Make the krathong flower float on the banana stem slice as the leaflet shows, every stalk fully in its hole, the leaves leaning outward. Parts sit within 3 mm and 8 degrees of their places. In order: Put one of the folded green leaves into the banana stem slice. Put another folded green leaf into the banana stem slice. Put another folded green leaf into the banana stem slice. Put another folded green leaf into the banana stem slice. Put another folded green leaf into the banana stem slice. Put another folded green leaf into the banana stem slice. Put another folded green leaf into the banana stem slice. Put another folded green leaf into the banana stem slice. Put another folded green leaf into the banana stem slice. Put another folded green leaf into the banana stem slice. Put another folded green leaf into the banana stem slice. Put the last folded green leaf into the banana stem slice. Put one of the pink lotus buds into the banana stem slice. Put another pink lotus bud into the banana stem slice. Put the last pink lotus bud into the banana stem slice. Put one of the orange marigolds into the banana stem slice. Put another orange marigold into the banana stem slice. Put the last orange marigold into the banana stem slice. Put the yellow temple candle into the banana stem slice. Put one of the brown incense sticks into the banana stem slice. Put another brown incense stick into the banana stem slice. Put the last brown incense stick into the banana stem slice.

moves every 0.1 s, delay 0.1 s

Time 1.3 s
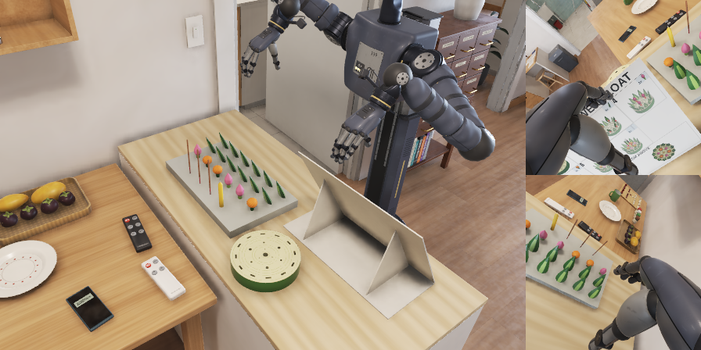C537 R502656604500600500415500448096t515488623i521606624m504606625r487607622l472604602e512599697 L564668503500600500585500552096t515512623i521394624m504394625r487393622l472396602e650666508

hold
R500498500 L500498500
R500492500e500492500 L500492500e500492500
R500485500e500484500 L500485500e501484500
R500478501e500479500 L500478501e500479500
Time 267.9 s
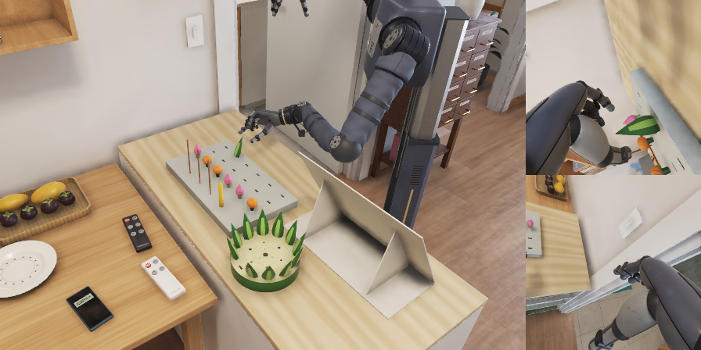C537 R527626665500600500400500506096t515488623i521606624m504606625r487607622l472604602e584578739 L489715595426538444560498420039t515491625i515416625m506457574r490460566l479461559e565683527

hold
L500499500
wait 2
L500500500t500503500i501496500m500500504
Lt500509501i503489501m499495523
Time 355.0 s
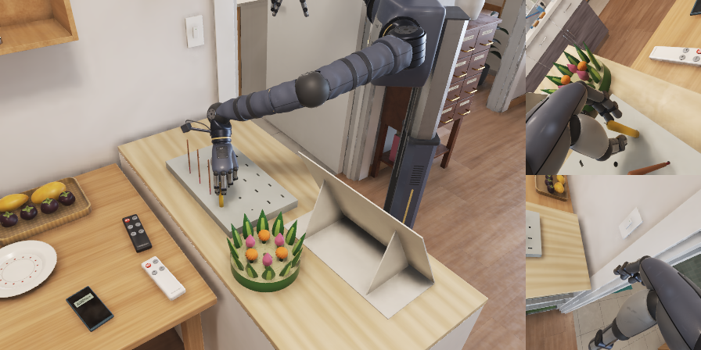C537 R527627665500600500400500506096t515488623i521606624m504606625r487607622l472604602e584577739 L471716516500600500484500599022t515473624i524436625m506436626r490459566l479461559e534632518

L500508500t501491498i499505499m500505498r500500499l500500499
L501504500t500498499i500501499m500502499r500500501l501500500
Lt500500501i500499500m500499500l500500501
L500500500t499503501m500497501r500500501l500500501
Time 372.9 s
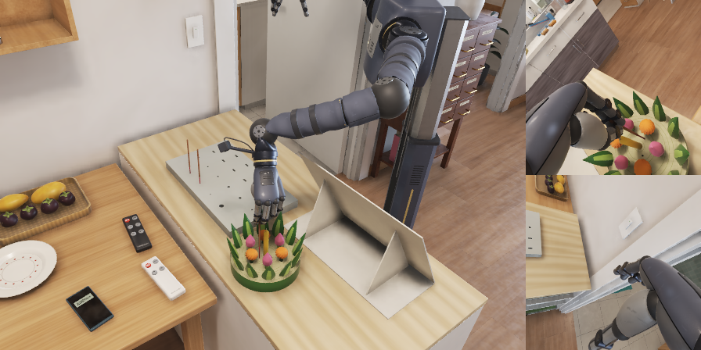C537 R527626665500600500400500506096t515488623i521606624m504606625r487607622l472604602e584577739 L501695461495600497484502599000t515458624i524449626m506451625r490460564l479461558e575618482

L500505501
L500510501
L500512500
L500511499e496498501
L500506497
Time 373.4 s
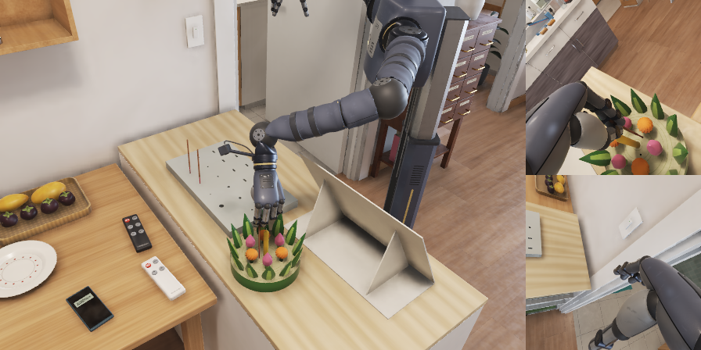C537 R527626665500600500400500506096t515488623i521606624m504606625r487607622l472604602e584577739 L501699461495600497484502599000t515458624i524449626m506451625r490460564l479461558e573619482

L500501496
hold
hold
hold
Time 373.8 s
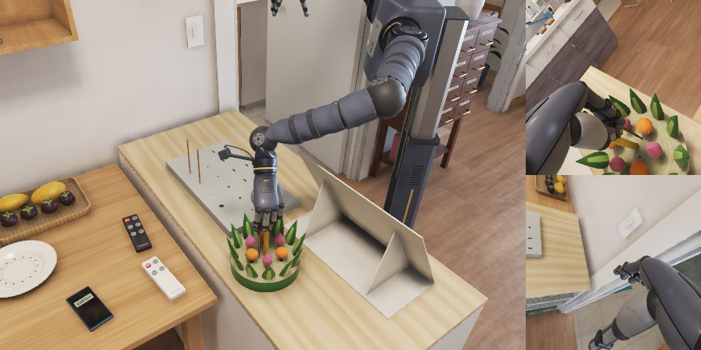C537 R527626665500600500400500506096t515488623i521606624m504606625r487607622l472604602e584577739 L501700460495600497484502599000t515458624i524449626m506451625r490460564l479461558e573618483

Lt500501500i500500499m500498500
Lt500505501i500495500m500493501r500500501
Lt500510501i501488501m500488501r500500502l500500501
Lt500511501i501488501m500487501
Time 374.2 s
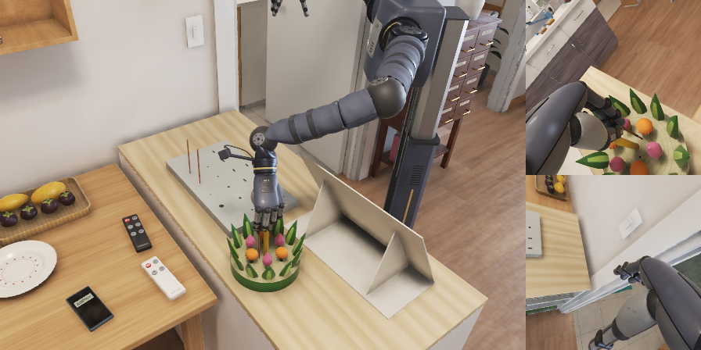C537 R527626665500600500400500506096t515488623i521606624m504606625r487607622l472604602e584577739 L501700460495600497484502599000t515461624i524446625m506446625r490460565l479461558e573618483

Lt500508500i500490500m500489500
Li499496500m500495500
Lm500499500
Li499501500
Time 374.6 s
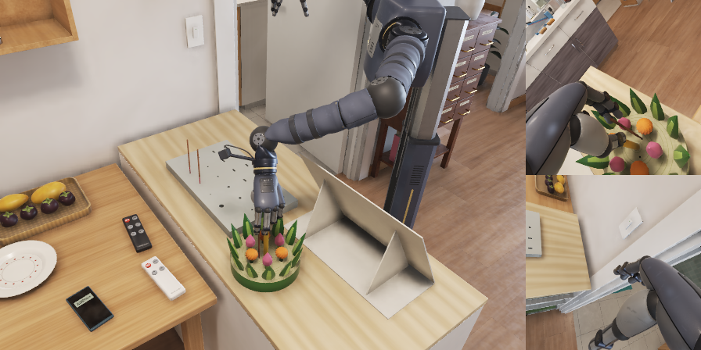C537 R527626665500600500400500506096t515488623i521606624m504606625r487607622l472604602e584577739 L501700460495600497484502599020t515470625i524435626m506435625r490460566l479461559e573618483

L500500502
L499499506
L499498509
L499497508
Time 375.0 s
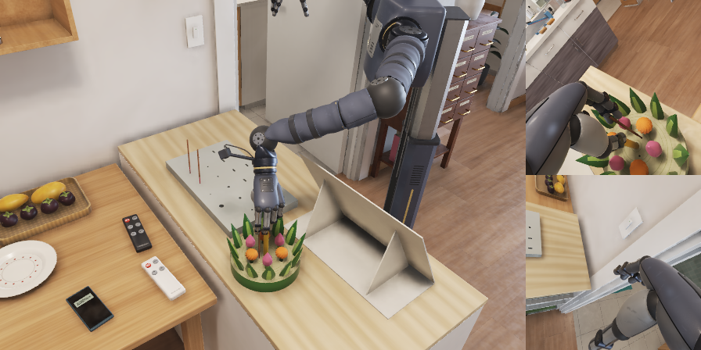C537 R527626665500600500400500506096t515488623i521606624m504606625r487607622l472604602e584577739 L501700462495600497484502599020t515470625i523436626m506435626r490460566l479461559e573618483

L499494505
L499489502
L500484500
L501479500
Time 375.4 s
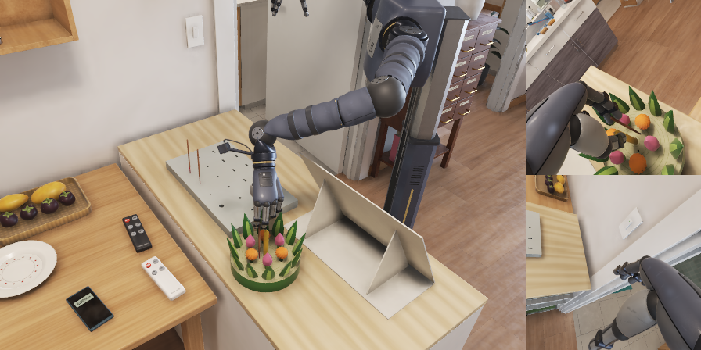C537 R527626665500600500400500506096t515488623i521606624m504606625r487607622l472604602e584577739 L501696463495600497484502599020t515470625i523436626m506435626r490460566l479461559e574618482

L497476507500501500500
L489474518500503500500
L480477531500506500500
L474484542501510499500
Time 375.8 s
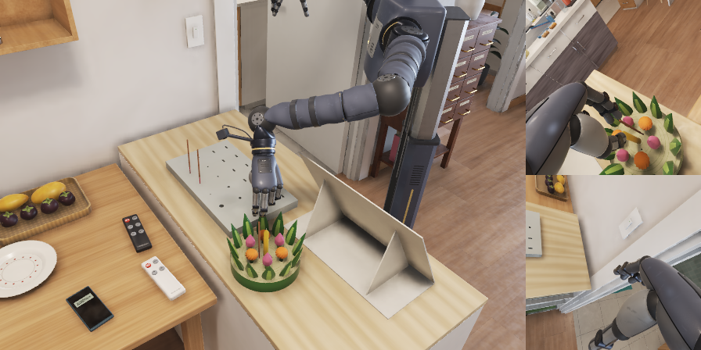C537 R527626665500600500400500506096t515488623i521606624m504606625r487607622l472604602e584577739 L498686468494600497487502599020t515470625i523436626m506435626r490460566l479461559e572616483

L470490549501514499500e473493513
L467495552500516499500e468492517
L466497554500517499500
L467498555501517498500
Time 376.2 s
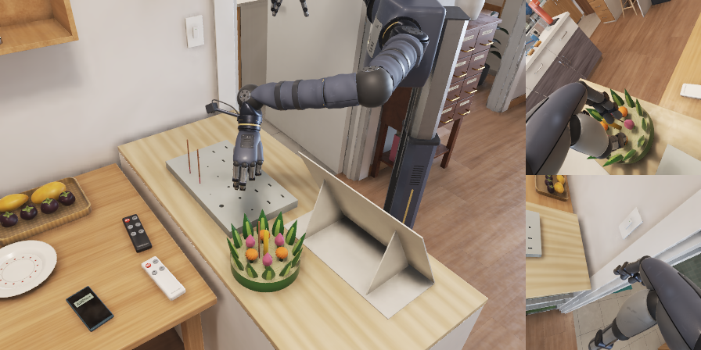C537 R527626665500600500400500506096t515488623i521606624m504606625r487607622l472604602e584577739 L484682489495600498508502600020t515470625i523436626m506435626r490460566l479461559e560613489

L467497555501516498500
L466497554500516499500e466496528
L466498554500517499500e469495529
L466498555501517499500e470498531
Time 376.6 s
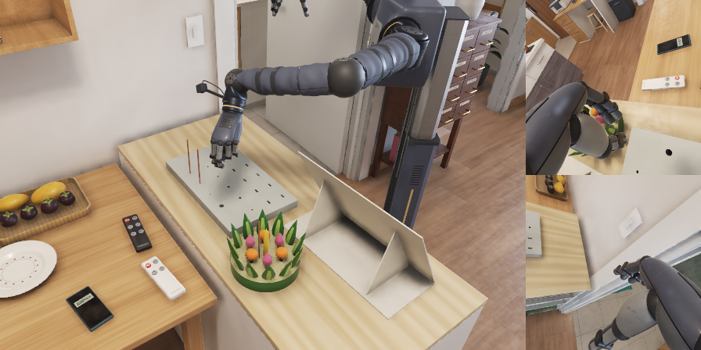C537 R527626665500600500400500506096t515488623i521606624m504606625r487607622l472604602e584577739 L470681513498600499532501595020t515470625i523436626m506435626r490460566l479461559e546611501

L467499554501516499500e471502533
L469502552500515500500e472504535
L472508546500513500500e476506534
L477515538500509500500e480509532
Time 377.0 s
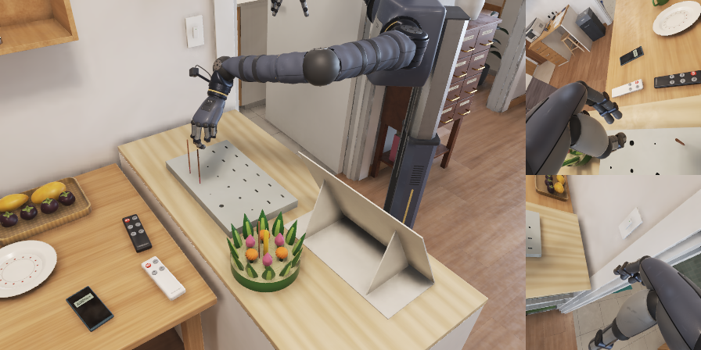C537 R527626665500600500400500506096t515488623i521606624m504606625r487607622l472604602e584577739 L456682535500600500553500585020t515470625i523436626m506435626r490460566l479461559e534613516

L484521526500505500500
L492526513
L498522503
L500511500
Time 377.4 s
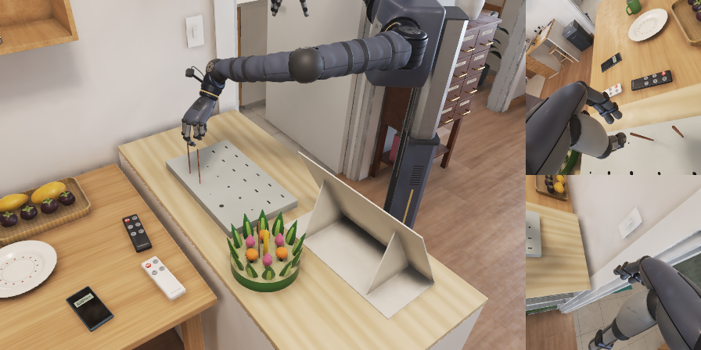C537 R527626665500600500400500506096t515488623i521606624m504606625r487607622l472604602e584577739 L450691545500600500558500581020t515470625i523436626m506435626r490460566l479461559e530619523

L500502499
hold
hold
Le500504499
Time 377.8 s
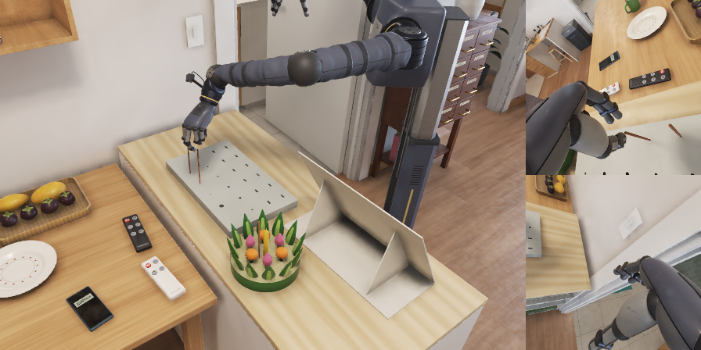C537 R527626665500600500400500506096t515488623i521606624m504606625r487607622l472604602e584577739 L450693545500600500558500581020t515470625i523436626m506435626r490460566l479461559e530619524

Le504513495
Le505521494
Le505523495
Le504524497
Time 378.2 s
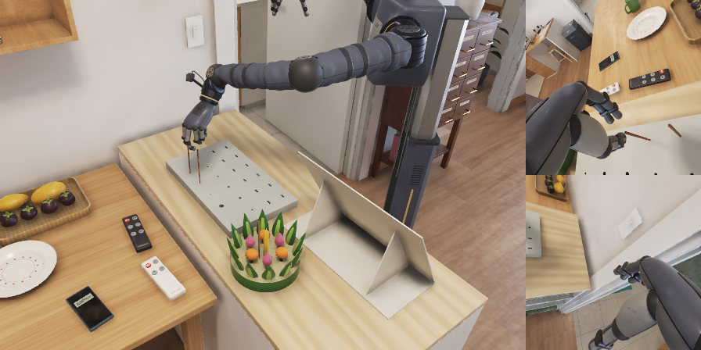C537 R527626665500600500400500506096t515488623i521606624m504606625r487607622l472604602e584577739 L450693545500600500558500581020t515470625i523436626m506435626r490460566l479461559e531626522

Le505524498
Le506526500
Le505525502
Le505523503
